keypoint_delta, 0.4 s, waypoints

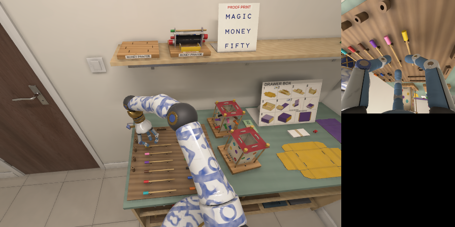R -109 671 487, 30 93 -20, 67 -6 74, 36, tips 0 -26 146, 23 13 146, -23 13 147. Base. Head -2 43. Camera 1564, 0 68 73, 100 0 0

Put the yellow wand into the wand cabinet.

R467532510503500505507494487t500500500i499500500m500500500 B500500500 E500500
